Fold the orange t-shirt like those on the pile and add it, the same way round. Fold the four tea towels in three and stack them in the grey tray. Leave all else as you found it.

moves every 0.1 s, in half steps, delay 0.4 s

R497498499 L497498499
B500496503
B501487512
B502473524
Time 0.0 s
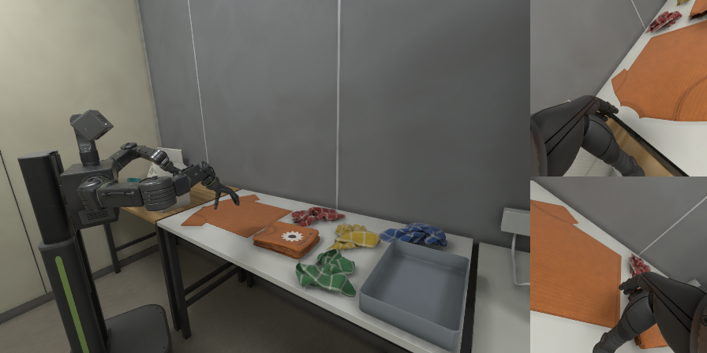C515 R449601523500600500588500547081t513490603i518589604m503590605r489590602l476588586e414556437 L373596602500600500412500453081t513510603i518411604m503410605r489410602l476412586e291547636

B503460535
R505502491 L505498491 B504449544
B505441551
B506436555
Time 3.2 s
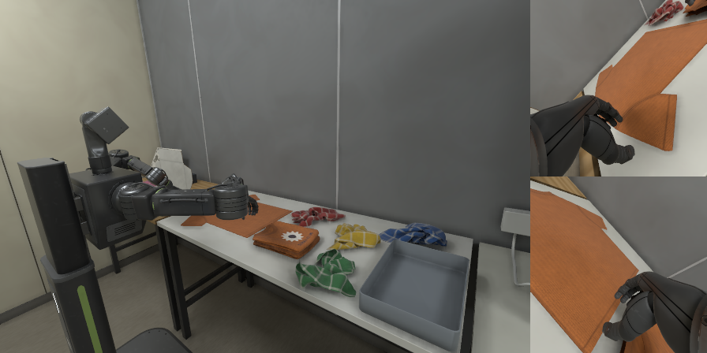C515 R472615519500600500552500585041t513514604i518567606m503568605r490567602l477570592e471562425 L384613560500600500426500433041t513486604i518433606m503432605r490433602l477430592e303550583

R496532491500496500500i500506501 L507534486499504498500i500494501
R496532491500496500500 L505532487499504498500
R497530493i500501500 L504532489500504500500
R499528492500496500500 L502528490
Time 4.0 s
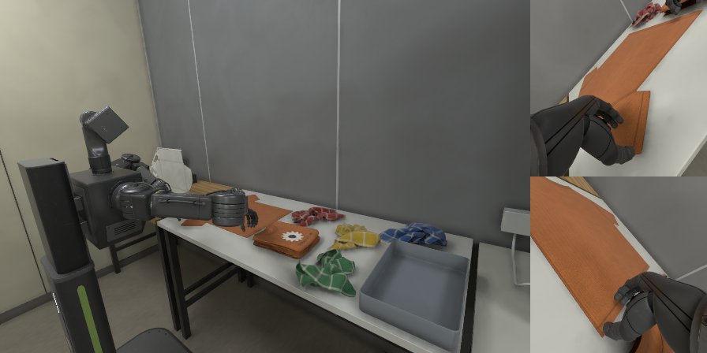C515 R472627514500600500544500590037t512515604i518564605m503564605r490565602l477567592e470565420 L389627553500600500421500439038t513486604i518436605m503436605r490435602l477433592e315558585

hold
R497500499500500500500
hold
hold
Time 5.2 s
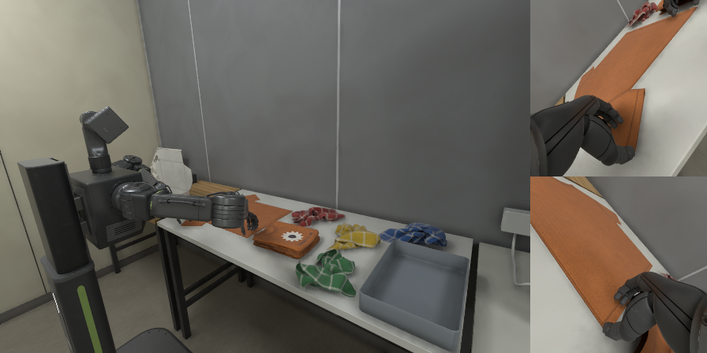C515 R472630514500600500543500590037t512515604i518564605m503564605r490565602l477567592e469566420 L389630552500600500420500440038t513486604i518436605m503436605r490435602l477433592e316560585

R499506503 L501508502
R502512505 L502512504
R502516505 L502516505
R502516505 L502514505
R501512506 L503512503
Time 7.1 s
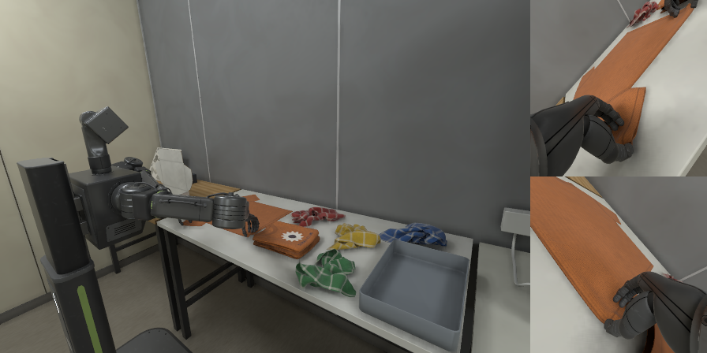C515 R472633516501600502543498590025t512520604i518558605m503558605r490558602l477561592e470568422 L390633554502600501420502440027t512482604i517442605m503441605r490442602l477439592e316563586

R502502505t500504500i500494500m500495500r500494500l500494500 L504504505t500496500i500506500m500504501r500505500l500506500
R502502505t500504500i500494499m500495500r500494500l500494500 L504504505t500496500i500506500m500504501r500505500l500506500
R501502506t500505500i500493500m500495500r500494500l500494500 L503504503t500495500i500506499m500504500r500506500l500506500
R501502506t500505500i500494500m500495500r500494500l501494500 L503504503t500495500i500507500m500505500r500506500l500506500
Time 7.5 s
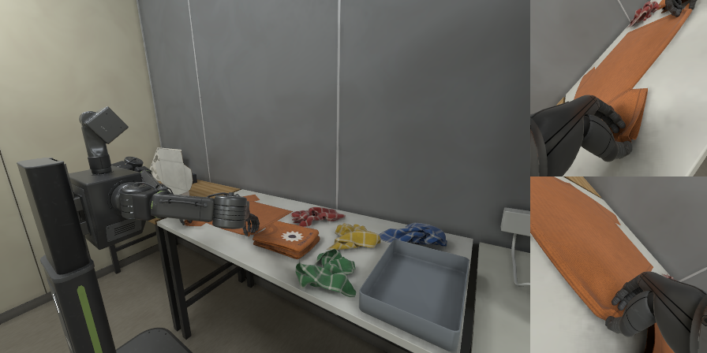C515 R473633517501600503543497590017t512523604i518553606m503553605r490552602l477556592e470568422 L391633554502600501420503440020t512479604i517447606m503446605r490447602l477444592e317562586

R501502506t500505500i500494499m500495500r500494499l501494500 L503504503t500495500i500506499m500505500r500506500l501506500
Rt500506500i500494498m500495500r500495499l500494500 Lt500495500i500506499m500505500r500506500l501506500
Rm500495500l500495499 Lt500494500i500505499m500505500l501505500
Rt500503499m500494500 Lt500494500i500504499m500505500
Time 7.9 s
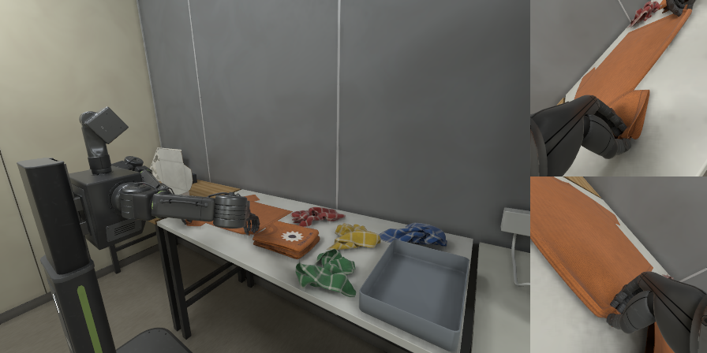C515 R474633518501600503543497590007t513528605i518546606m503547605r490545603l476549592e470568423 L392633555502600501420503440010t512474604i518453606m504451605r490453602l476451592e317562585

Rt501514496i499494498m500497498 Lt500497500m500505500
Rt503530487i498486494m501493496 Lt501488497i499506498m500502499
Rt506543476i497479489m501490493 Lt503472488i498514493m501506496
Rt507545472i497476487m501488493 Lt506459476i497522488m501510493
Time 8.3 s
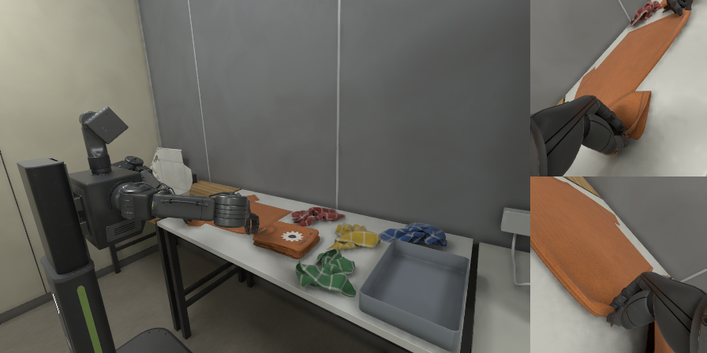C515 R474632518501600503543497590002t513528606i518542606m503543606r489539602l477541592e470568424 L393632556502600501420502440000t512471605i518459605m504457605r489461603l477459592e318562585

Lt507457472i496524486m501512493
hold
Rm500487492
Ri497476486
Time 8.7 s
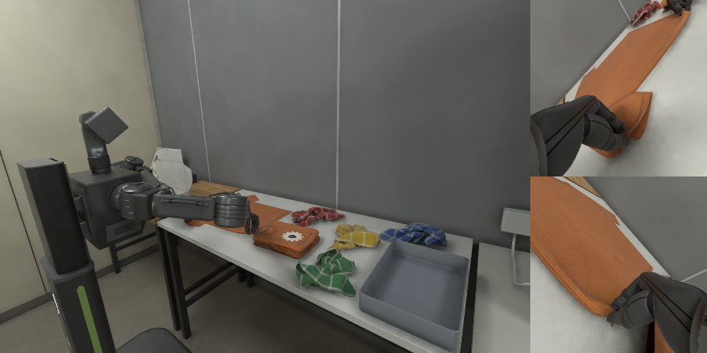C515 R474633518501600503543497590000t512529606i517542605m504542606r489538602l477540591e470568424 L393632556502600501420502440000t512469606i518459605m504459605r490461603l477460592e318561585

L498500501
R499500498498502501500 L499494503500498500500
R500494500498504501500 L502484505500496500500
R500490500498504501500 L503472507498496501500
R500484500498504501500 L504464509499496503500
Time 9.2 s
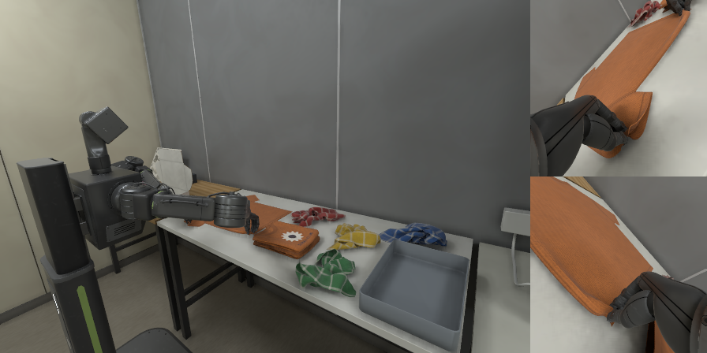C515 R474633518501600503543497590000t513530605i518543606m504543606r489538602l477540591e470568424 L393633556502600501420502440000t512467605i519459605m503458605r490461603l477460592e318562585

R497482499498504501500 L504458509499496503500
R497480499498506501500 L507456510499496503500
R499480498 L508458512498494501500e497466499
R500482500498506501500 L511458515498494501500
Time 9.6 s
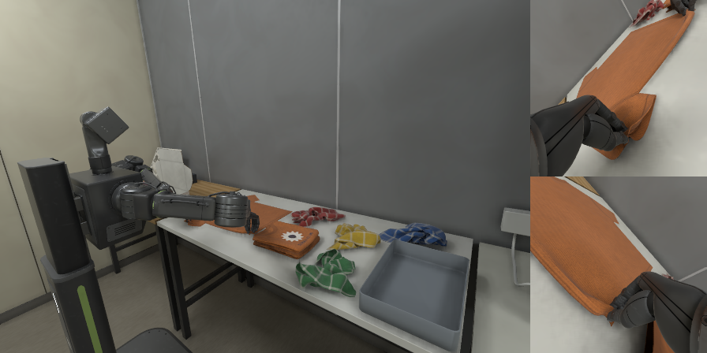C515 R474632518501600501544498590000t513530605i518543606m504543606r489538602l477540591e470568424 L393630557502600501421502439000t512467605i519459605m503458605r490461603l477460592e318561585

R501482502498508501500 L515460519500494500500
R504482505500510500500 L520458526500492500500
R506482508500510500500 L526458534500492500500
R509482511500510500500 L533458540500492500500
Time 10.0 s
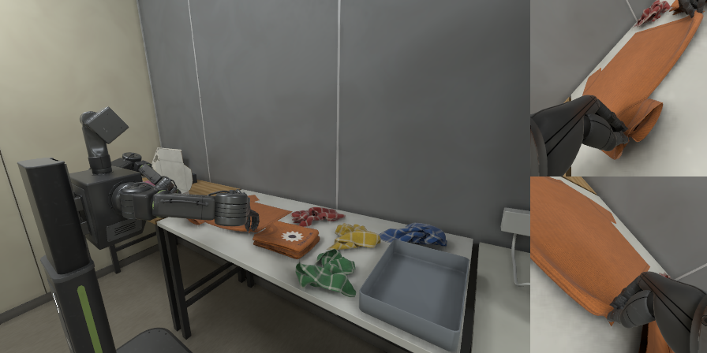C515 R474629518500600501547499588000t513530605i518543606m504543606r489538602l477540591e470567424 L395623559500600500423500437000t512467605i519459605m503458605r490461603l477460592e317556585

R510482513500512500500 L537458545500492500500
R512482512500512500500 L538460546502490499500
R512484512499512498500 L538462546502490499500
R511486510499510498500 L533468540502490499500e517480495
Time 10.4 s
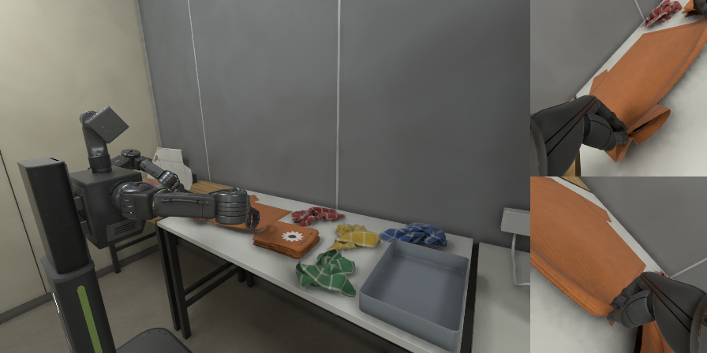C515 R475626519500600500551500586000t513530605i518543606m504543606r489538602l477540591e471566425 L398617563500600500425500434000t512466605i519459605m503458605r490461603l477460592e317552585

R509488509499510498500e504492518 L528472533500492500500
R506492508500510500500 L520478524499494498500
hold
hold
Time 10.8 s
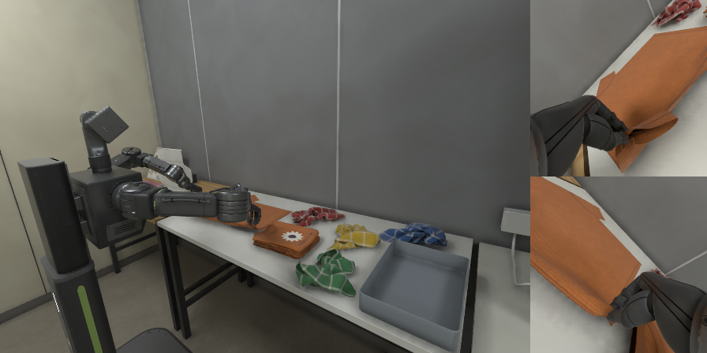C515 R477624522500600500557500582000t513530605i518543606m504543606r489538602l477540591e471565428 L405610571500600500429500429000t512466605i519459605m503458605r490461603l477460592e320548584

L498498501502498499500
R499498498
hold
L497500499500500500500
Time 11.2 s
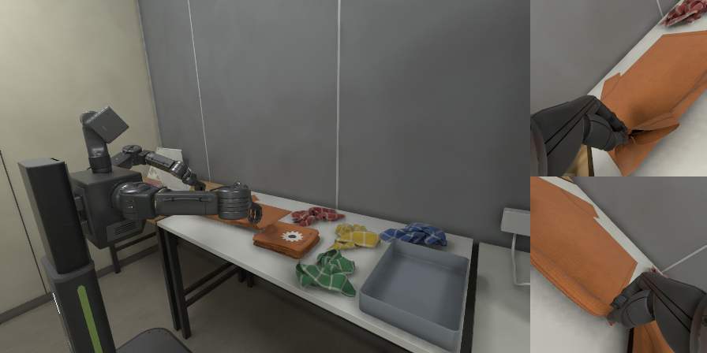C515 R478623523500600500561500580000t513530605i518543606m504543606r489538602l477540591e472564430 L408608575500600500431500428000t512466605i519459605m503458605r490461603l477460592e322546583

R497498499
hold
hold
R502496504495502504500 L509492509495496504500
R506494508489504509500 L518484520491494509500
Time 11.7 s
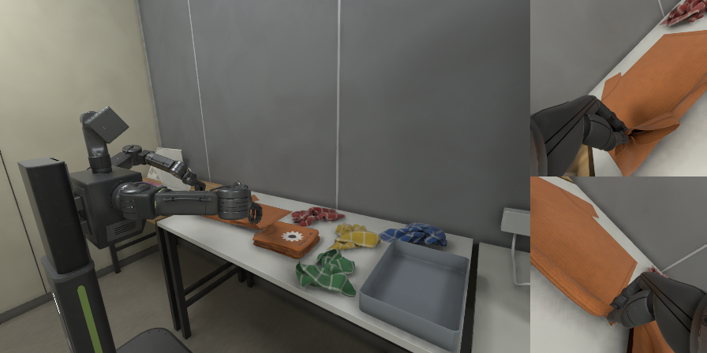C515 R478623523500600500561500580000t513530605i518543606m504543606r489538602l477540591e472564430 L408608575500600500431500427000t512466605i519459605m503458605r490461603l477460592e322546583

R513492514484506514500 L529476535486490513500
R516492517481506515500 L537474543484490514500
R517492519481506515500 L539474548484490514500
R515492519481506515500 L542478549485490511500
R515496519482506514500 L542488549489490509500
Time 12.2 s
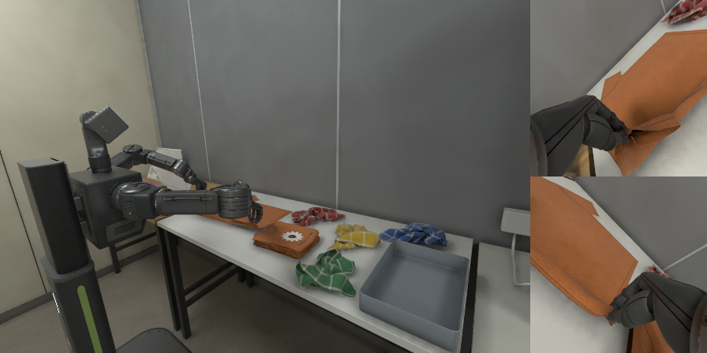C515 R479622523497600496562505579000t513530605i518543606m504543606r489538602l477540591e472564431 L409606576498600497433496426000t512466605i519459605m503458605r490461603l477460592e323546583

R515500519482506514500 L542500549492490506500
R516504517484508514500 L542512549495490504500
R516508517484508514500 L542522551495490502500
R515510515484508514500 L542528551496490502500e557524486
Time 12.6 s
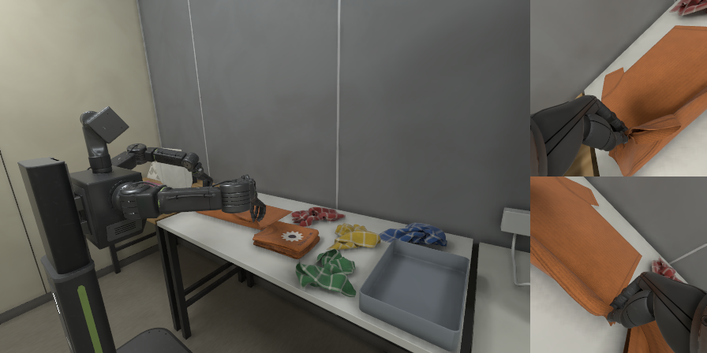C515 R482621526487598485563520575000t513530605i518542606m504543606r489538602l477540591e472562440 L417603585490599487439483423000t512466604i519459605m503458605r490461603l477460592e331545582

R514512516484508514500 L540532550496490502500
R514512516484508514500e494502555 L536534545497490503500
R511512515485508515500e493502553 L533536540497492503500
R510512513488506512500e493502549 L529538535498492501500
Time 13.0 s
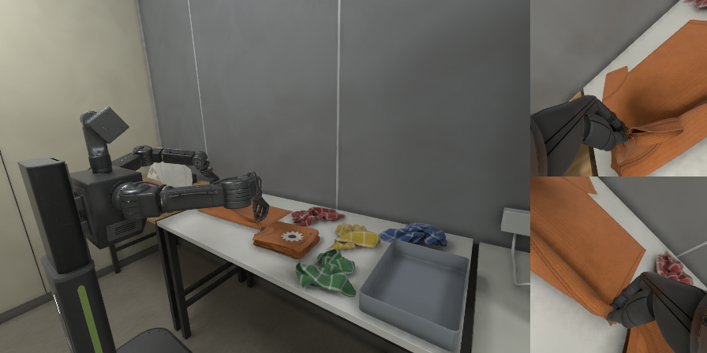C515 R484622529478595476564532570000t513530605i518542606m504543606r489538602l477540591e472562448 L424605593488598483443479420000t511466604i519459605m503458605r490461603l477460592e339548580

R507512510490506511500e493502543 L525542531502494499500
R506512508492506508500e493500538 L520544526505494498500
R506512508492506508500e491498539 L520546524505494498500
R506512508492506508500e490500537 L518548520505494496500
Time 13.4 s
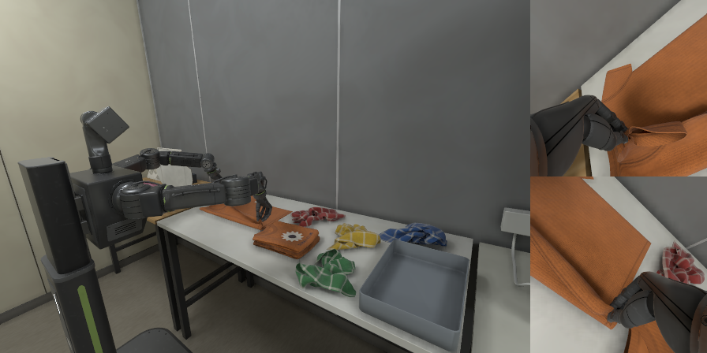C515 R486625531469590470564543564000t513530605i518542606m504543606r489538602l477540591e471563456 L430611600487597480448476418000t511466604i519459605m503458605r490461603l477460592e348553577

R506512508492506508500e491502539 L516550521505494496500
R505512506492506508500e490504537 L513548518505496496500
R505510506492508508500e490504537 L512544517507496497500
R502510505492506508500e488502536 L510536513505496498500
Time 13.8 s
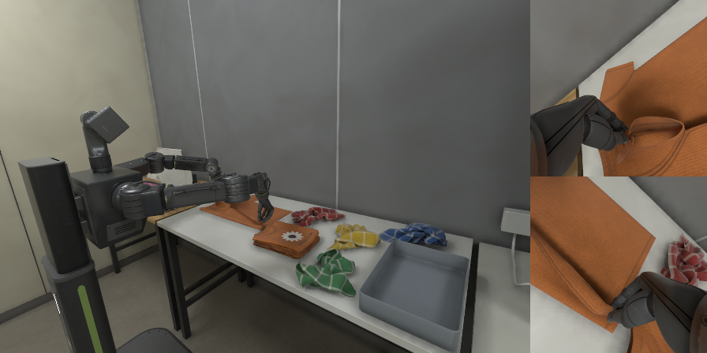C515 R487627533465587467564548560000t513530605i518542606m504543606r489538602l477540591e470563460 L433618604488597481450478416000t511466604i519459605m503458605r490461603l477460592e352556576

R502506504494506507500e489502535 L507530510505494498500
R501504502495504504500
hold
hold
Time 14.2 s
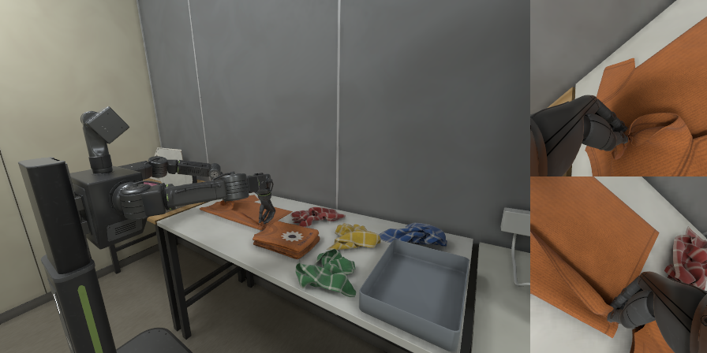C515 R489629534459584464563555555000t513530605i518542606m504543606r489538602l477540591e468563466 L436626608491598484452481414000t511466604i519459605m503458605r490461603l477460592e357563573

L497500499
hold
hold
hold
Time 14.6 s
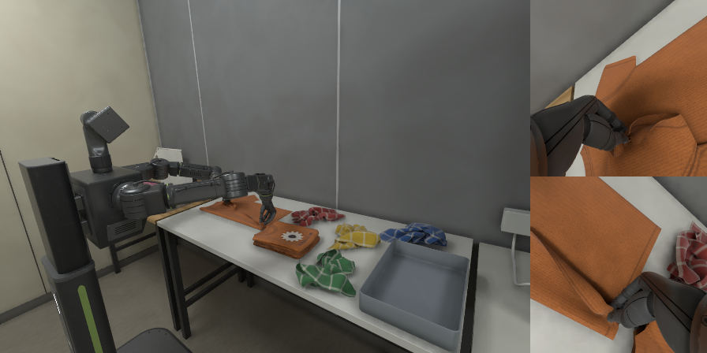C515 R489629534456582463563557553000t513530605i518542606m504543606r489538602l477540591e467563469 L437629609492598485454483413000t511466604i519459605m503458606r490461603l477460592e358564573

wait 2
R493498494 L492498492
R491498489 L488500488
R487498486 L485500485
R487498486 L485502485
R489498490e500482500 Le495498504
hold
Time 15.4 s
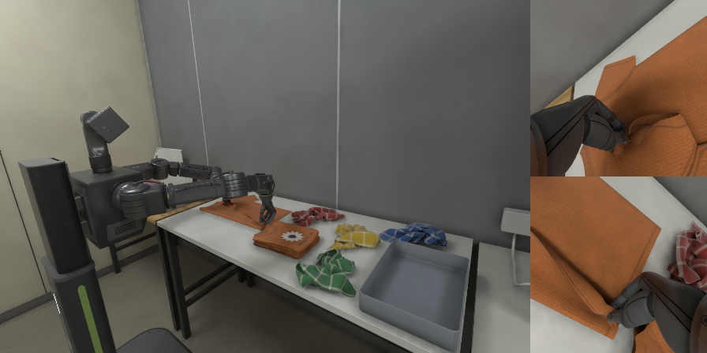C515 R489630534456582463563557553000t513530605i518542606m504543606r489538602l477540591e467562468 L436629608492598485454483413000t511466604i519459605m503458606r490461603l477460592e357564573

hold
L497498497
hold
hold
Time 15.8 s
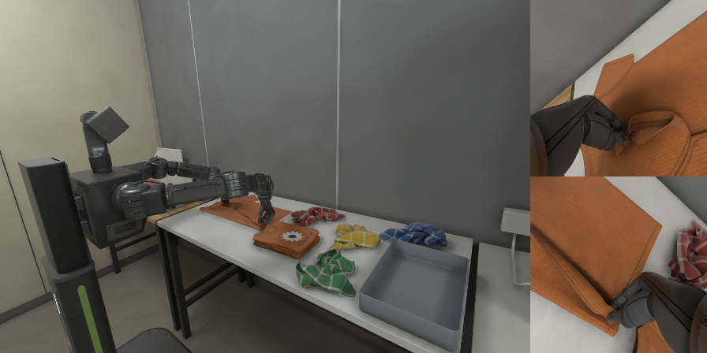C515 R487630532456582463563557553000t513530605i518542606m504543606r489538602l477540591e468560466 L435629606492598485454483413000t511466604i519459605m503458606r490461603l477460592e355563574

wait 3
R497496499503500497500 L498498501501500497500
R497494499508498492500t505537479i498482491m500491495r499504501l499503501 L498496501505500496500t506467481i497518490m501508495r499496500l498496500
R499492498510498489500t502514494i499501499m499506499r499513502l497513502 L498496501t503491495i499498499m501493499r499485501l496487502
R498492501511498486500t500489499i500520500m499517500r500527502l498522502 L498496501507500497500t501516501i500478502m500480501r499477502l497476501
R498492501513498485500t500480500i500522500m499519500r499524500l501522500 L500496500507500497500t502524501i500478501m502477501r500480500l501479500
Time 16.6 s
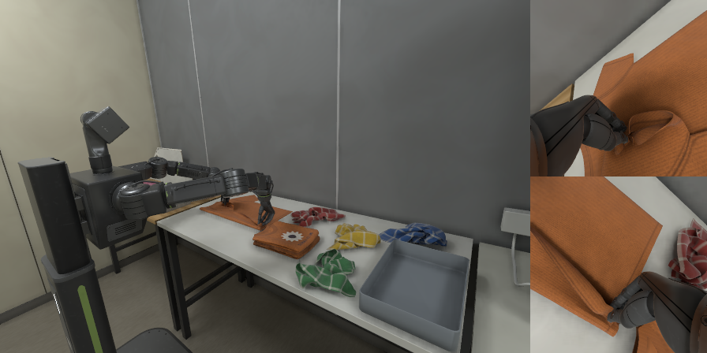C515 R487630532456582463563557553000t513530605i518542606m504543606r489538602l477540591e468559466 L435629606492598485454483413000t511466604i519459605m503458606r490461603l477460592e355563574

R499492503513498485500t500475500i500521498m499516499r501515499l502515499 L501494502507500497500t502527501i499480499m502483500r501489499
R499490503513498485500t500486500i500510499m500510499r501506498 L502492504507500497500t500513499m501491499r501492498l502494499
R501488502511498486500t500496500m500505500l501504499 L502492504506500495500m500497499l501495499
R502486504511496486500 L502492504506500495500t500499500i500499500
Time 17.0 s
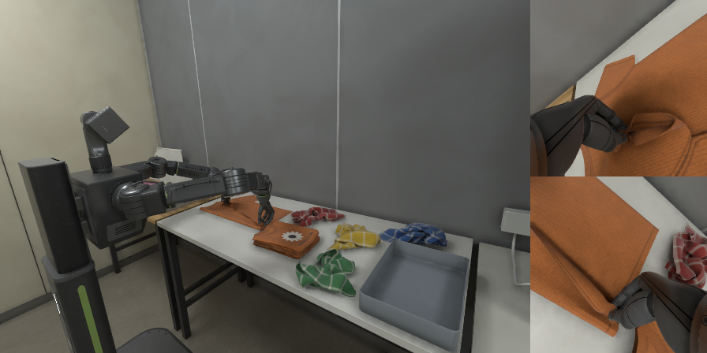C515 R487629532462586468566550556011t513529604i518552606m504554606r488557604l474556594e469558462 L435629607494599488453486413011t512470604i518447607m502446606r488444604l473443594e354562575

R502486505513496485500i500499500 L503490503506502495500
R503482507516496482500t500501500 L505484506510504493500
R503476512519494478500 L508478508512508492500
R505468515521492478500e501480482 L510470507516510491500
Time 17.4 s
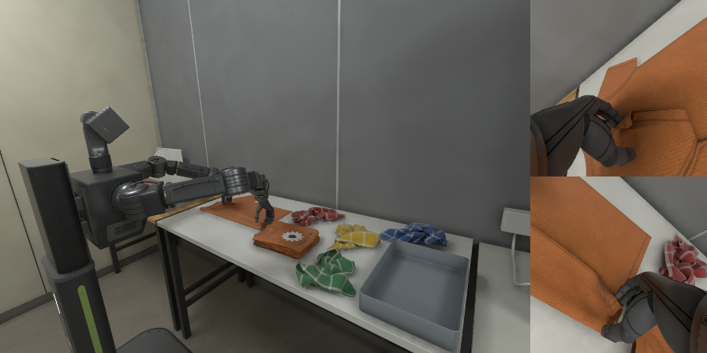C515 R488628533469591473569541560044t513511605i518567605m503567605r489567602l477567592e470556459 L435628607495600491453490412043t513489604i517433605m503433605r489434602l476433592e354562575

R508462518523492477500 L513462505516512491500
R510458522523492477500 L514456507516512491500
R510456522523492477500 L516452506516512491500
R511452524524492476500 L514448502517512488500
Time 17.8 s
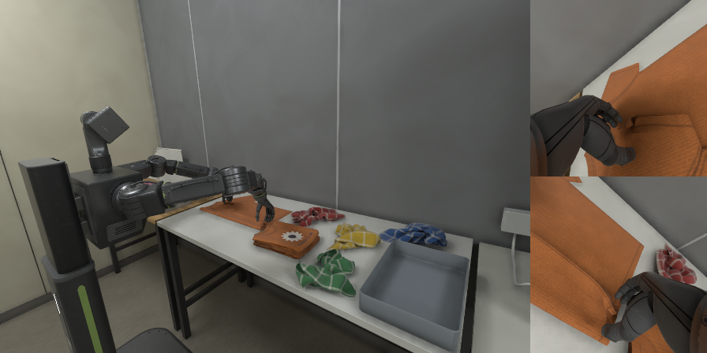C515 R489626535478595480570530564043t513512605i518567605m503567605r489567602l477568592e470555456 L437626609498600496451496413042t513488604i517433605m503433605r489433602l477431592e353561575

R510448522524492476500 L513446499517512488500
R508442523524492476500 L512442497516512486500
R510438522524492476500 L509442496516512486500
R506444519525492478500 L507446497516512486500e486474504
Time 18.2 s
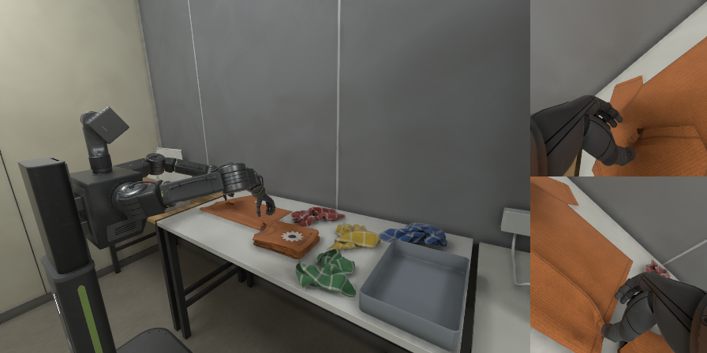C515 R492619539492599493570511571043t513512605i518567605m503567605r489567602l477568592e471551452 L440619610504600506445507417042t513488605i517433605m503433605r489433602l477431592e352557576

R505454515523492479500 L507454497516512486500
R501470508517494484500 L503470497511510491500
hold
hold
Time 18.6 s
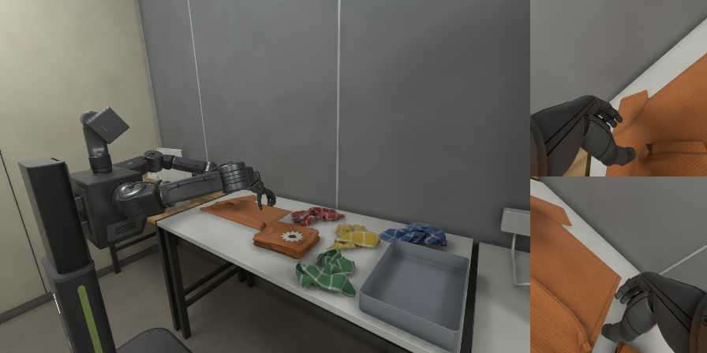C515 R494611543504600505567494574043t513512605i518566605m503567605r489567602l477568592e471550449 L442611610510599513441517421042t513488605i517433605m503433605r489433602l477431592e350554577

hold
hold
hold
L497498499 B506496500
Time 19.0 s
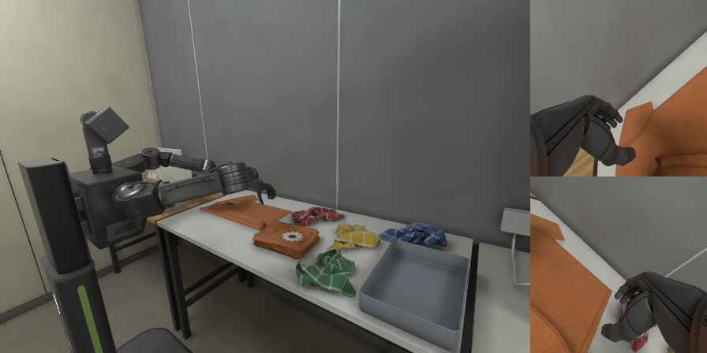C515 R495605545514598515563479575043t513512605i518566605m503567605r489567602l477568592e471550446 L443605610517597520438526426042t513488605i517433605m503433605r489433602l477431592e347551577

B515488500
B526479500
R509506500 B535471499
R508504499501500502500 B543465499
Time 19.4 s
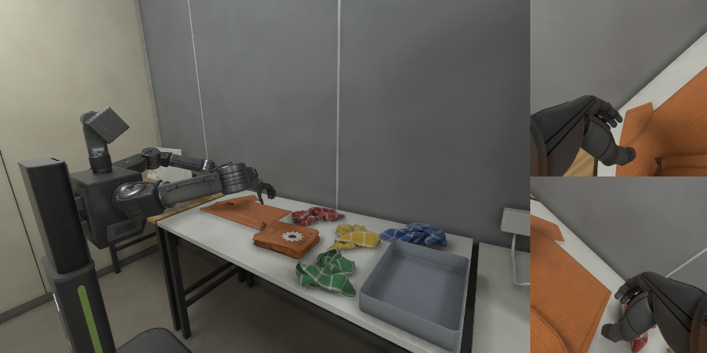C515 R495605545514598516563479575043t513512605i518566605m503567605r489567602l477568592e471550446 L443605610517597520438526426042t513488605i517433605m503433605r489433602l477431592e347551578

B548462499
B550460500
B549461500
B545463500
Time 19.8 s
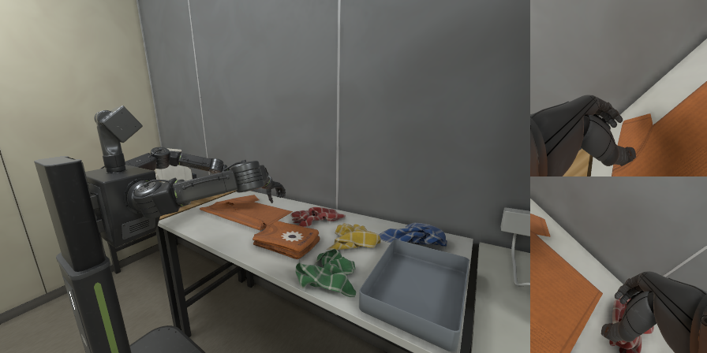C515 R513605548514598515563479575043t513512605i518566605m503567605r489567602l477568592e489550450 L462605614517597519437526426042t513488605i517433605m503433605r489433602l477431592e366551581

B539468499
B531475499
B522483499
R491494500 B511491500
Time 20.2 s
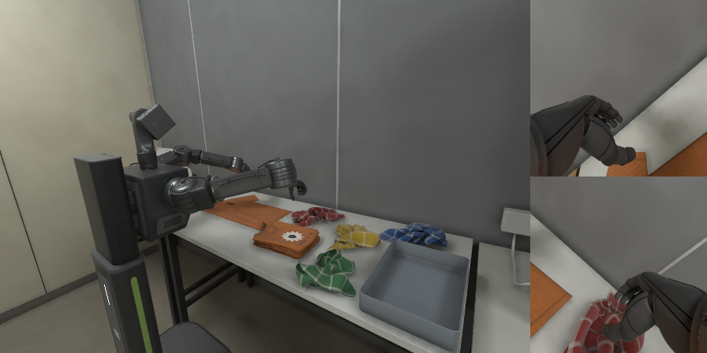C515 R539606553513598516563479575043t513512605i518566605m503567605r489567602l477568592e515550454 L488606618517597520437526426042t513488605i517433605m503433605r489433602l477431592e391551586

hold
hold
hold
hold
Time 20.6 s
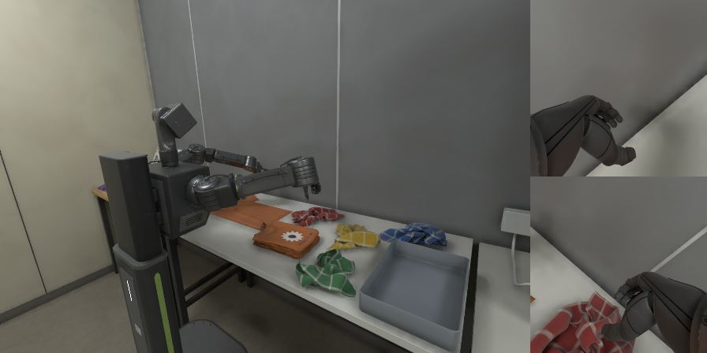C515 R552606555513598516564479574043t513512605i518566605m503567605r489567602l477568592e527550456 L501606621517597519437526427042t513488605i517433605m503433605r489433602l477431592e403551588

hold
hold
hold
hold
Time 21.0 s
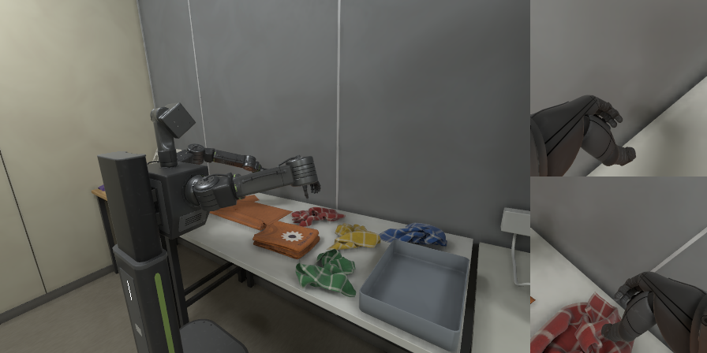C515 R551605555514598516563479574043t513512605i518566605m503567605r489567602l477568592e527550456 L499605620517597520437526427042t513488605i517433605m503433605r489433602l477431592e403551588

hold
hold
R485502507498500501500r500498500l500498500 L485504511496498502500t500498500r500502500l500502500
R472504515497500503500t500508499i500497500m500498499 L473510523495496504500t500492499i500504500m500502500
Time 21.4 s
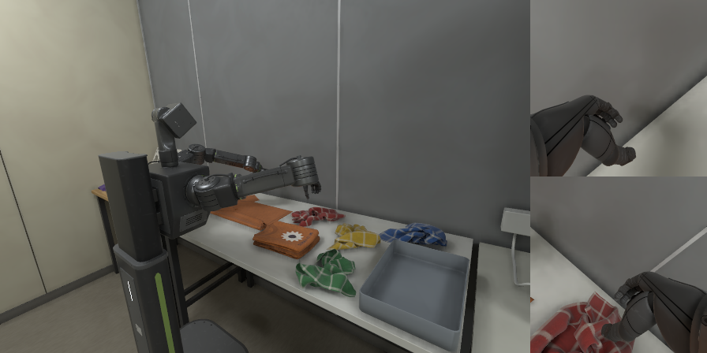C515 R551605555513598516563479574043t513512605i518566605m503567605r489567602l477568592e527550456 L500605620517597520437526427042t513488605i517433605m503433605r489433602l477431592e404551588

R455508527495500504500t500502500i500498501m500498500 L456518539492496506500t500498500i500502500l500501500
R445512533494500505500t500508499i500496500m500497500 L444522551492496506500t500493499i500504500m500502500l500501500
R436516539494500505500t500498500i500500501m500499500 L435528560492494506500t500503500i500499500
R431518542i500501500e491498559 L431530566492494508500i500499500e464512514
R431518542495500504500i500501500 L430532564492494508500
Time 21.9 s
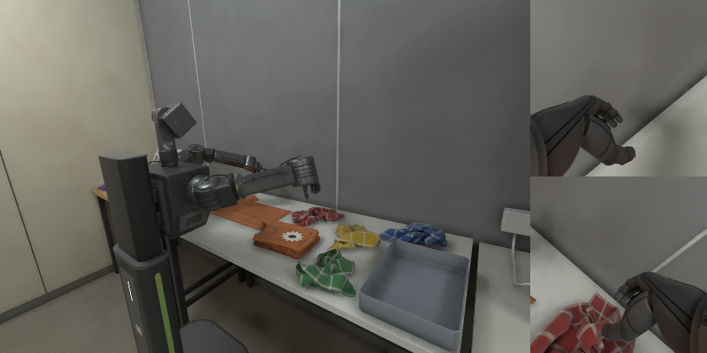C515 R550605556513598515564480575041t513513605i518566605m503567605r489566602l477567592e527550457 L499606622516597519438524426039t513486604i517434605m503433605r489434602l476433592e403551589

R433522541495500504500 L432534563491496509500
R437524537494500505500 L437536556490494507500
R445528533494498505500 L444538551492494506500
R451538528494498505500 L453540541492496506500
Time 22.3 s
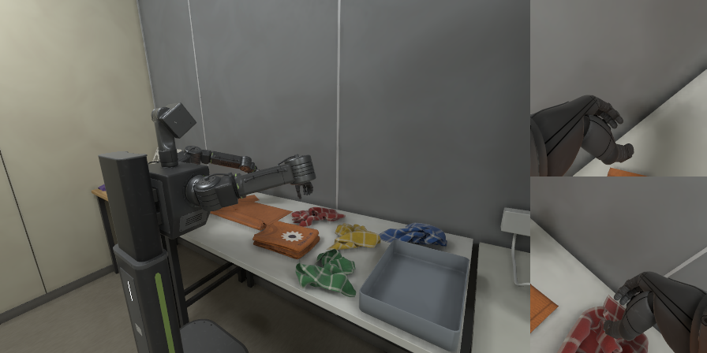C515 R539608563510599512564485575037t513515604i518565606m503565605r489565602l477567592e526550467 L488611632511598514439518423037t513485604i517435605m503435605r489435602l476433592e396554592

R458548523494498505500 L458542534494496507500
R462562519494500507500e487526545 L465548529492498508500
R468570516494500507500 L469550525494498507500
R475570513494500507500 L476550520492498506500
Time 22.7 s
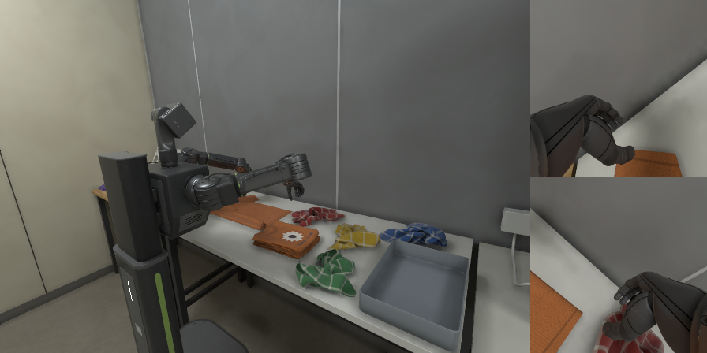C515 R530613569507599508564489576038t513514604i518564605m503565605r489565602l477567592e524551475 L478617641507599509441512420038t513486604i517435605m503435605r489435602l476433592e391557594

R481564511494500505500 L482544514494498505500
R489550505 L488536508
R494540501 L494530501
R497526497 L496524500
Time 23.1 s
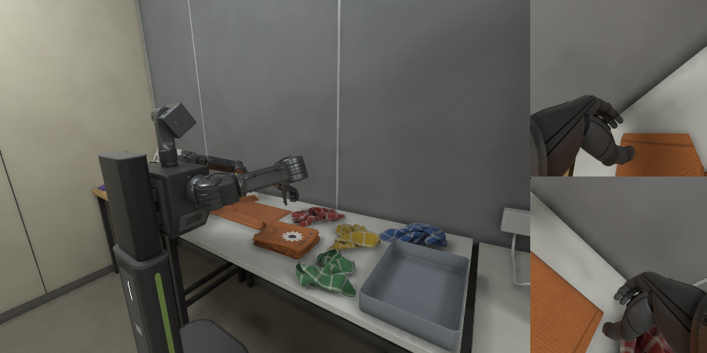C515 R524621571504600505564493576038t513514604i518564605m503565605r489565602l477567592e522554480 L473624645504600505441507419038t513486604i517435605m503435605r489435602l476433592e391561594

R498520496 L499518498
L499512498
R499506498 Le509500496
hold
